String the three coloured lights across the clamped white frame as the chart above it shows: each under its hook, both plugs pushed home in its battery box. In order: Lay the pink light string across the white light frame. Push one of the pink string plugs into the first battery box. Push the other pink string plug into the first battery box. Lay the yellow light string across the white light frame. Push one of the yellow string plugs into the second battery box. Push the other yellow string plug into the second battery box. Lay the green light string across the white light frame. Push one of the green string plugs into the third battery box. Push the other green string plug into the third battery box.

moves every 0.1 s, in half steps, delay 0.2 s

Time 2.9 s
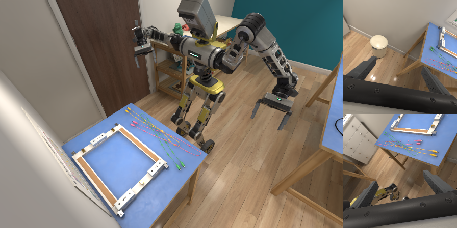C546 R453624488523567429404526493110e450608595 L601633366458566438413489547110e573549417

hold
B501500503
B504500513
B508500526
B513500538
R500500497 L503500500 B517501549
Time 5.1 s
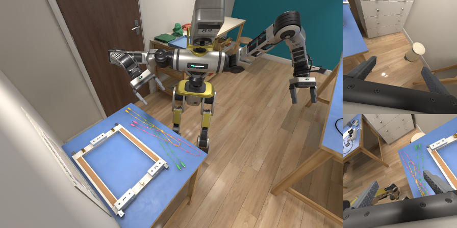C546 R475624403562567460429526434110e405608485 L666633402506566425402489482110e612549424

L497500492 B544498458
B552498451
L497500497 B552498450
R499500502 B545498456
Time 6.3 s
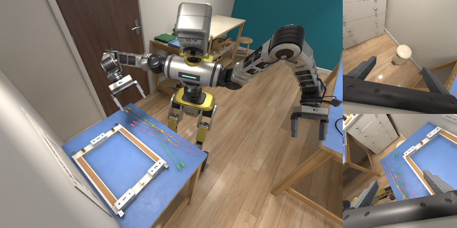C546 R450624389552567447417526451110e400608484 L637633346490566426401489503110e589549379

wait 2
L502500501
L505500504503498500500
L509500505504496501500
L512498508506494500500e492506488
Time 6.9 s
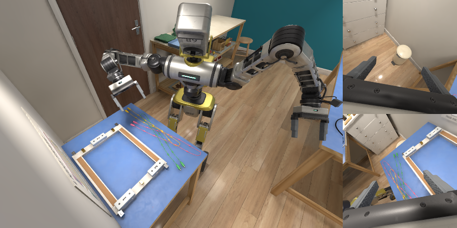C546 R450624389552567447417526451110e400608484 L637633346490566426401489503110e589549379

L515498510507492501500e489510482
L518496513509490502500e488510484
L522494514510488501500e488512484
L524492515511486499500e485512481
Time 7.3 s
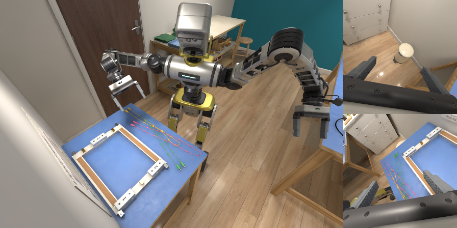C546 R450624389552567447417526451110e400608484 L640632347493570429401488497110e587550376

L524492518513486501500e484516476
L525490520514484499500e483518474
L528488519514480499500e480520474
L527482521514478499500e478524473
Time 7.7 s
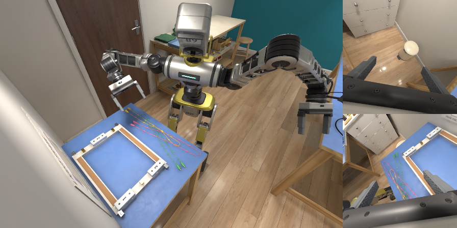C546 R450624389552567447417526451110e400608484 L645631351500576435402488486110e584553372

L527478521517478499500e478528470
L527474521518476497500e477532469
L527472521518474495500e477534469
L525466520517472493500e475538468
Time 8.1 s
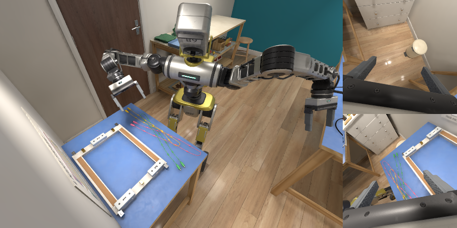C546 R450624389552567447417526451110e400608484 L651626356511583445405492469110e580558366

L522462517517470493500e475544468
L518458513518470492500e474548469
L513454509518468489500e472552468
L510450504515466486500e472556468
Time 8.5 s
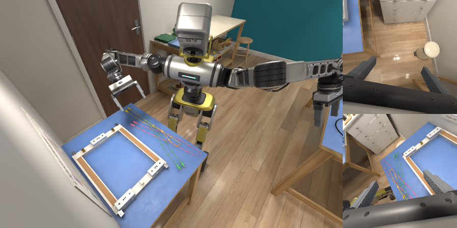C546 R450624389552567447417526451110e400608484 L656619360525588460414501449110e575566359

L504448501514464483500e473562471
L497446495514464481500e471566475
L489444488513464479500e472570478
L480444480511462475500e475574480
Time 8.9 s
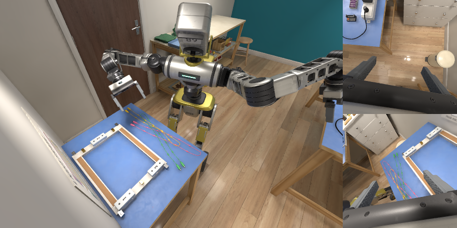C546 R450624389552567447417526451110e400607484 L658608361543588480431517430110e569578353

L473448473509462471500e475580483
L464452466506464468500e475582489
L455458460505466467500e476584495
L446464453503466463500e479592500
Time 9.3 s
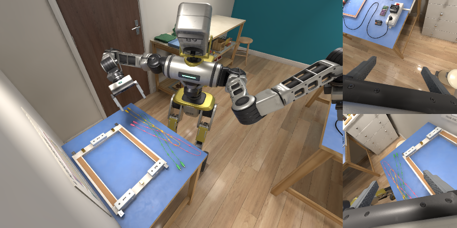C546 R450624389552567447417526451110e400607484 L653596356562579501458534416110e563594349

L434472445497468458500e479596506
L426480438490474457500e479588511
L423490433480480459500e481576515
L419498429471484464500e486566517
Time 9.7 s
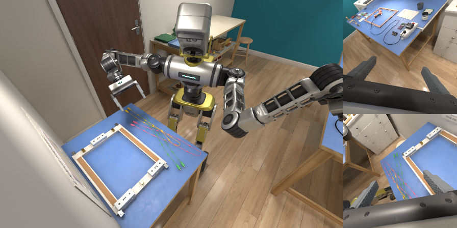C546 R450624389552567447417526451110e400608484 L640589345580558518491541409110e558614348

L416504429462490467500e486552517
L413512432460494470500e483548520
L409520434457498473500e484546521
L407526437454500476500e484542521
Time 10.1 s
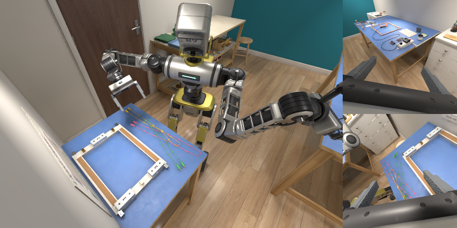C546 R450624389552567447417526451110e400608484 L622589330591538516509520402110e554629352

L400530441452504476500e483540522
L390526446450508475500e482536524
L372512449448514471500e480530523
L354486454447522464500e477520520
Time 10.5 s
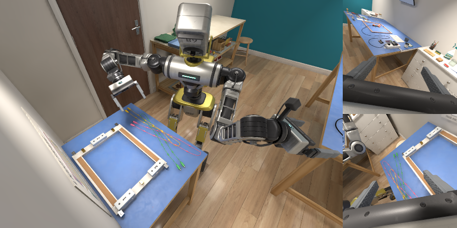C546 R450624389552567447417526451110e400608484 L600594317597524504508484402110e550638357

L340458467449530455500e474510517
L333440481450536451500e474502514
L325438496450540451500e473498513
L319448509450542454500e473496513
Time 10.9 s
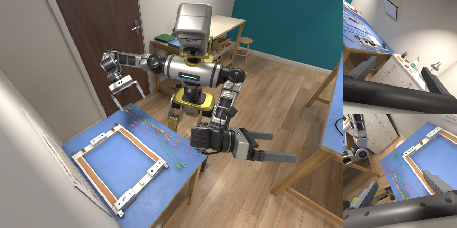C546 R450624389552567447417526451110e400608484 L568590309598492483481449416110e546643361

L316460522452546455500e474496512
L317470536452548455500e478498513
L319480549451548452500e481500513
L327480558455536436500e496498502
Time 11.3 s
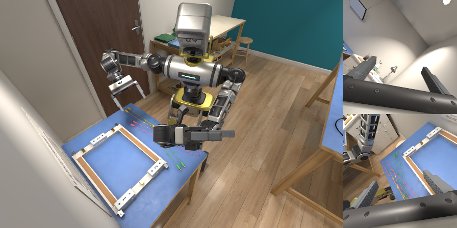C546 R450624389552567447417526451110e400608484 L529580312579451464439438451110e540642364

L349476554455498405500e530494478
L384484532454450385500e564490457
L417504510453416390500e580486451
L434518511444406409500e579480455
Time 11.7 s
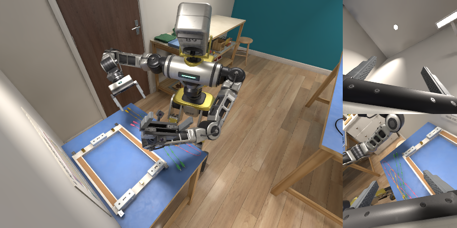C546 R450624389552567447417526451110e400608484 L494577323533408479407472475110e539642364

L444522531435414432500e564474463
L451522553426426454500e548472473
L458524569420440470500e534472479
L463528579417452483500e526470483
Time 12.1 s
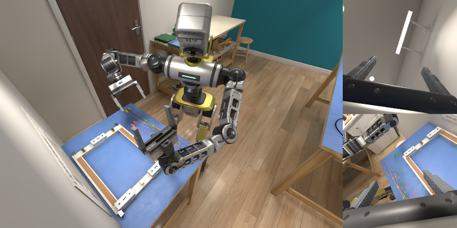C546 R450624389552567447417526451110e400608484 L481581328474406522434501425110e554638355

L467536574414458489500e522470484
L472546566414464492500e520472486
L478556552416468496500e519472487
L481564540416472498500e521472489
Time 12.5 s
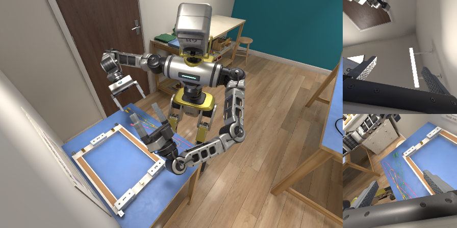C546 R450624389552567447417526451110e400608484 L473588344449436558461457419110e560633352

L485568527416476501500e518472489
L489570512416480501500e516474490
L494570500419484501500e515476492
L499568489422488501500e517476493
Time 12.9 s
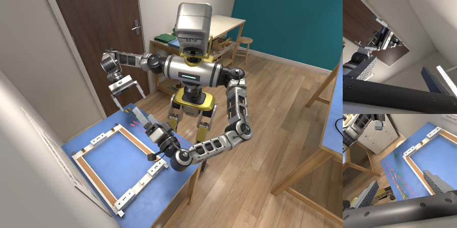C546 R450624389552567447417526451110e400608484 L469602352435479573474416453110e564627349

L504566480425492501500e517476493
L508562470428494501500e518478495
L512556462429496499500e515480495
L514550457432498499500
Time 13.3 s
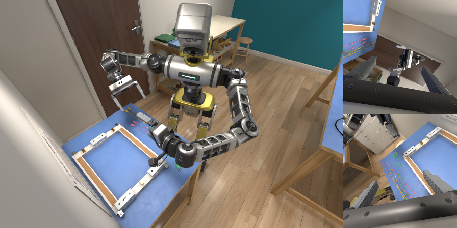C546 R450624389552567447417526451110e400608484 L469617349429519568478403505110e568622348

L515544452436500497500
L518538449437502496500e511480496
L521532449441504494500e510486498
L524526449444506494500
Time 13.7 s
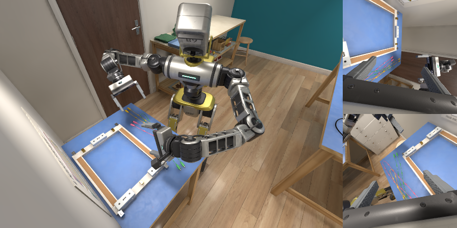C546 R450624389552567447417526451110e400608484 L472627339429550550477417551110e571618347

L524522449448506492500
L524518452453506490500
L524516457458506487500e506490500
L526514461462506486500
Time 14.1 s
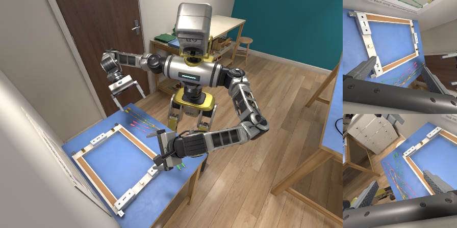C546 R450624389552567447417526451110e400608484 L477633328434570528476445580110e574614346

L525514466466504484500
L525514469470504482500
L525512474473504482500
L524510479478502483500
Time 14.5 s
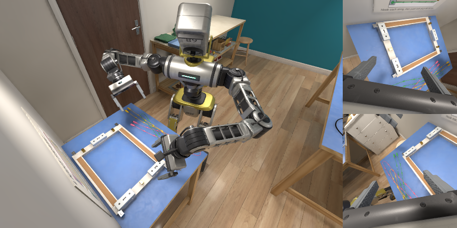C546 R450624389552567447417526451110e400608484 L482636320443582509476472593110e575611346

L523506480482502484500
L520506483485502484500e497496500
L515504486488502487500
L512504489491500489500
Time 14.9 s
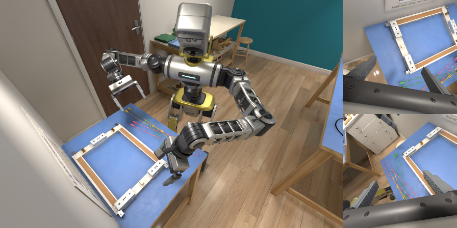C546 R450624389552567447417526451110e400608484 L487638315454589497475491596110e576608346

L511502491491500492500
L507502495494500495500
hold
hold
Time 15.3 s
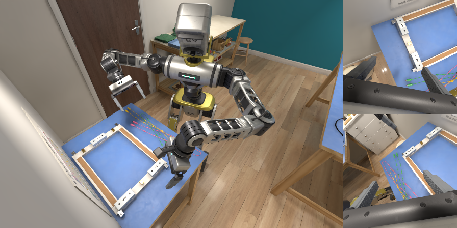C546 R450624389552567447417526451110e400608484 L490638313460591490476500597110e576607346

R515504495502504501496
R533510486505510504482 L500500500500500500482
R556518469509518505500
R572524454512526508486 L500500500500500500471
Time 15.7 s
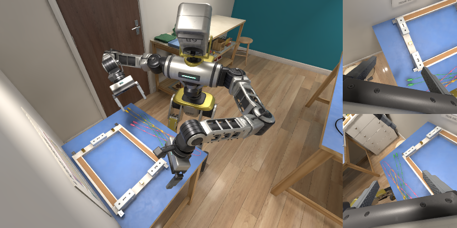C546 R452625388550568447416526453093e400608482 L490638313461591490475500597109e576606346

R584526443512530508500
R588526442512532508488 L501500498500500500474
R595532453512532508500
R597540468511530509487 L500500500500500500482
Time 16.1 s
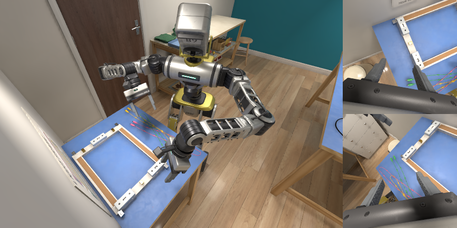C546 R468630378536575445407524472067e398619456 L490638313461591490475500597051e576606346

R600548486512528511500
R598554498513530509485
R598558501512532508500e608498382
R598560498512532508489e614474397
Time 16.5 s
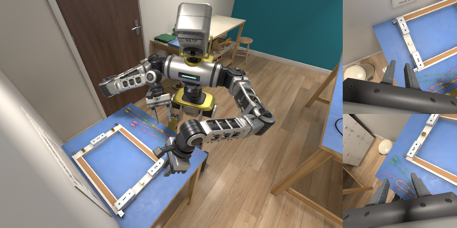C546 R489639372519582446402519495040e411621420 L490638313461591490475500597022e576606346

R597560489515530508500e612454415
R595558482515530508495e617448430
R594560478512530508500e625472445
R592562477512530508500e626510462
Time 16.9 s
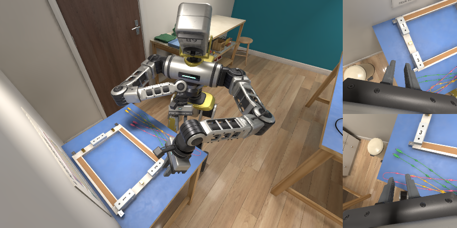C546 R510652370501588452403512520022e435617397 L490638313461591490475500597022e576606346

R589560477513528506500e622526476
R582556482512526505500
R563544486510518504500
R542526492507512501500 L500498500
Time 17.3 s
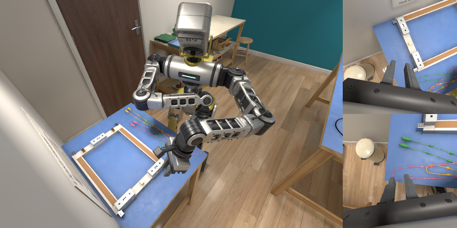C546 R529665365485591461409503541022e462615388 L490639313461591490475500597022e576606346

R521514497
hold
hold
hold
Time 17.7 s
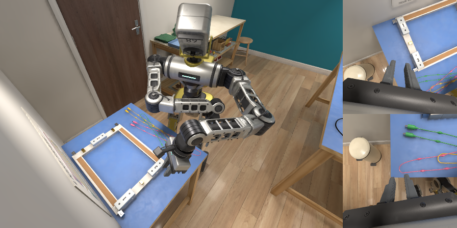C546 R537671363481592466412499548022e475619388 L490638313461591490475500597022e576606346

R495514490507494495500
R490530481515488492500
R487544473523482489500
R485548471526480488500
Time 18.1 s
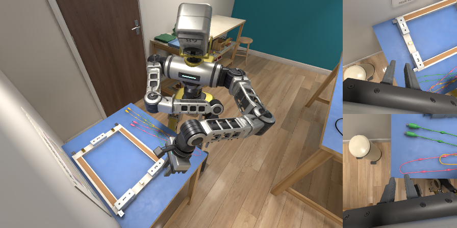C546 R536673362484593468411500546022e474619388 L490638313461591490475500597022e576606346

R489542479518486492500
R495532490508494494500
R498522499503498497500
R498514499
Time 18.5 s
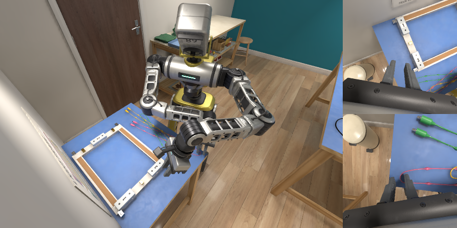C546 R533682357493598482406500535022e468625389 L490639313461591490475500597022e576607346

R500508500
hold
R502502501500500500478
hold
hold
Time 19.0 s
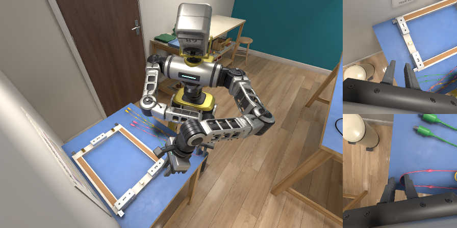C546 R533684357494598482406501535022e468626389 L490638313461591490475500597022e576606346

hold
hold
hold
R500494500
R499484502
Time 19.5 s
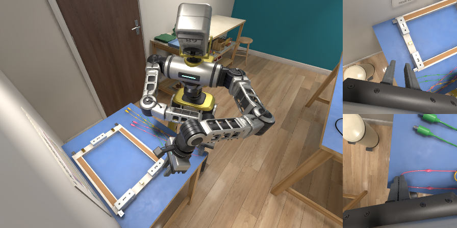C546 R533684357494598482406500535000e468626389 L490639313461591490475500597022e576607346

R493464502
R488444505498500499500
R481422510497500497500
R475404513495500496500
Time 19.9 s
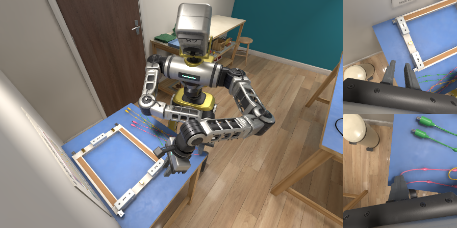C546 R532679358494598482406501535000e467625389 L490639313461591490475500597022e576607346

R470390516494498495500
R466384518494498495500e455438503
R460384521494498495500e451424508 Le502498501
R456386523494498495500e446412516
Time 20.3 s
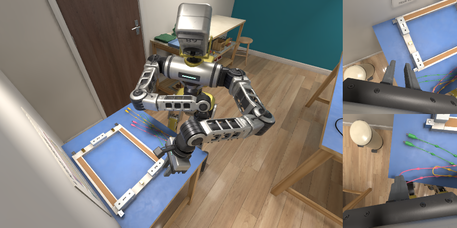C546 R527658361498597478406506534000e459615388 L490639313461591490475500597022e576607346

R449390527494498495500e441416525
R444392531494500495500e437418535
R440394532495500493500e435424544
R436398534495498493500e433426555
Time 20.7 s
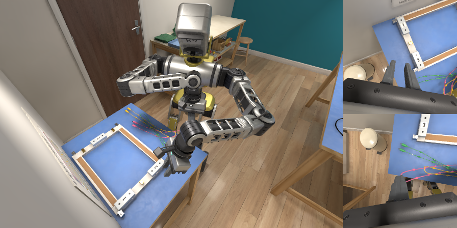C546 R517633366502596473406512532000e447598392 L490639313461591490475500597022e576607346

R432402536494498495500e429436563
R426406539492498493500e432456565
R421414542494498495500e427462577
R414422544494498495500e428470586
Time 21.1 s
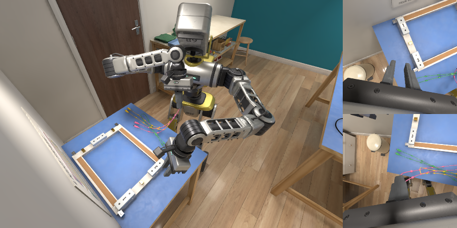C546 R502611374507594467406518530000e433583403 L490638313461591490475500597022e576606346

R411426547495500493500e431486585
R408430547495500493500e434490596
R404436549494498495500e440500599
R401444552492498493500e445518593
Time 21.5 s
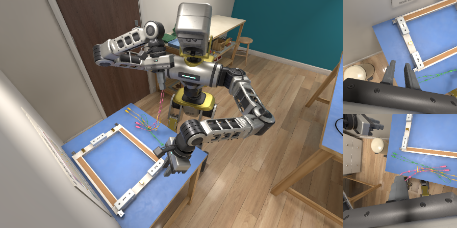C546 R484595384512592463407524529000e418577421 L490638313461591490475500597022e576606346

R397454554494498495500e450524600
R396462555494500495500e459526602
R399464555495500496500e470528588
R403462550495498496500
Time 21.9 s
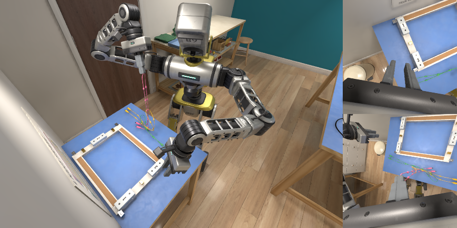C546 R462583395517589458408529526000e406579442 L490639313461591490475500597022e576607346

R415458542495498496500e490516557
R427456537e497500546
R444452528498500499500e507480538
R459446520e514464542
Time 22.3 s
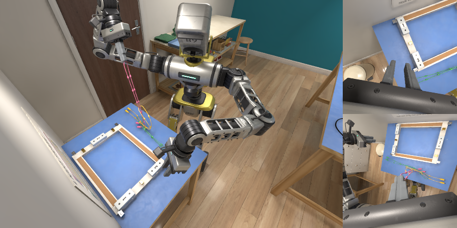C546 R443575406520587455409534523000e401585459 L490639313461591490475500597022e576607346

R474442514e522450538
R488442508500502500500e527446527
R496454502e525456517
R498470499e518470510
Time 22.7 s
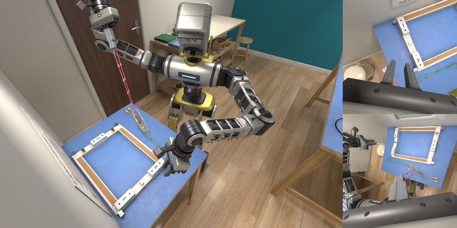C546 R435563410521587455409534523000e404578467 L490638313461591490475500597022e576606346

R498486499e509484505
hold
hold
hold
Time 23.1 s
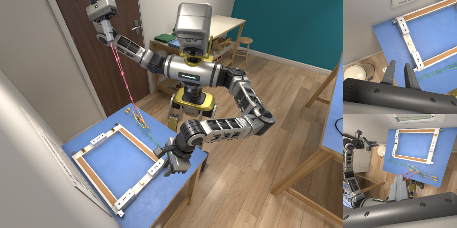C546 R435558410521587455409534524000e407571470 L490638313461591490475500597022e576606346

R500498500
hold
hold
hold
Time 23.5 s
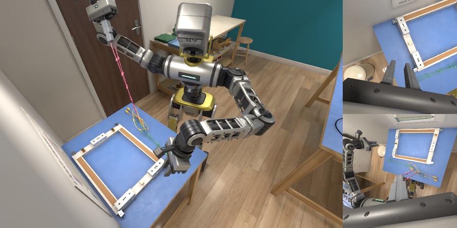C546 R435557410521587454409534524000e408571470 L490639313461591490475500597022e576606346

hold
hold
hold
hold
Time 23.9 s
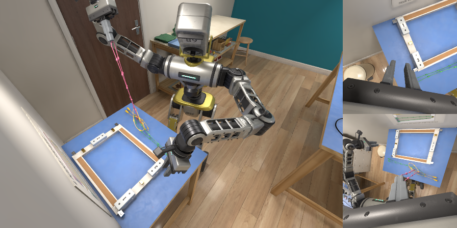C546 R435557410521587454409534524000e408571470 L490639313461591490475500597022e576606346

hold
hold
hold
hold
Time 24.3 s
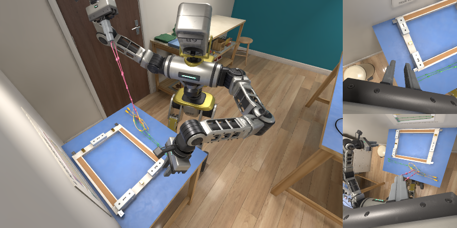C546 R435557410521587454409534524000e408571470 L490639313461591490475500597022e576606346

hold
hold
hold
hold
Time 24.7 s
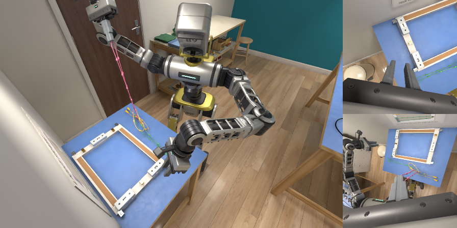C546 R435557410521587454409534524000e408571470 L490639313461591490475500597022e576606346

hold
hold
hold
hold
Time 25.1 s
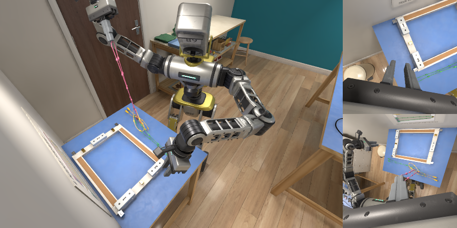C546 R435557410521587454409534524000e408571470 L490639313461591490475500597022e576606346

hold
hold
hold
hold
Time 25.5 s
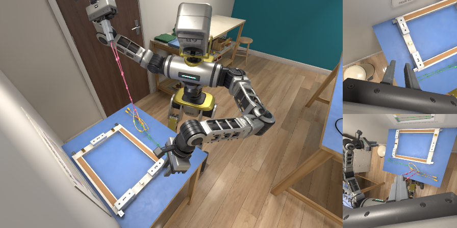C546 R435557410521587454409534524000e408571470 L490639313461591490475500597022e576606346

hold
hold
hold
hold
